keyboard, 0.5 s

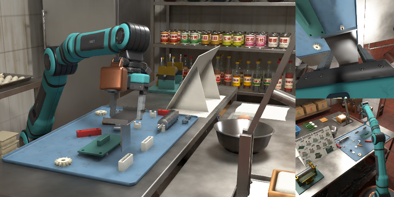R -63 328 1104, -9 97 -22, 93 0 -37, 75. Base. Camera 495, 0 25 97, 100 0 0

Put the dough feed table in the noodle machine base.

> d27 r32 w106 i4 q18 j3 x10
